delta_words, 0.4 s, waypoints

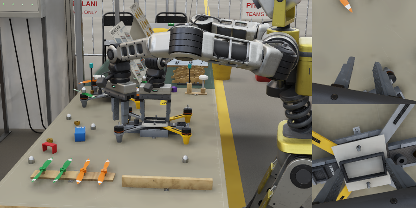R -1 565 1750, 0 100 0, -100 0 8, 79. L -112 497 1534, 0 100 0, -65 0 76, 36. Base. Camera 619, 0 28 96, 100 0 0

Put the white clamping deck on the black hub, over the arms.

R down 1 open 17 L right 0 B500500500
